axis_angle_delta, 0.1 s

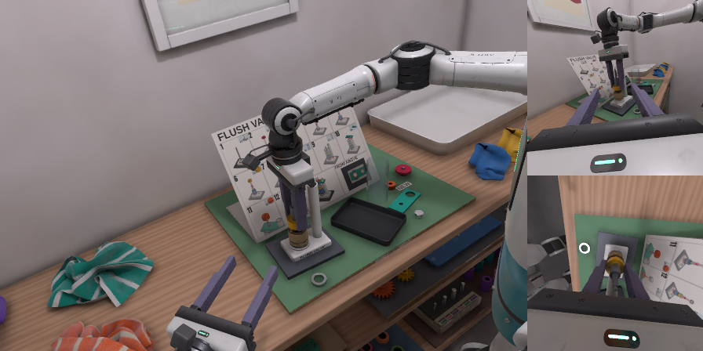R 532 -19 120, -1 0 -100, 85 -52 0, 42. L 502 191 177, 15 -99 0, -99 -15 0, 75. Base. Camera 162 523 682, 53 -65 -55, -83 -54 -15

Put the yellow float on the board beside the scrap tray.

right position: 0.0 0.0 2.0; gripper: 4.0
base: 0.0 0.0 0.0
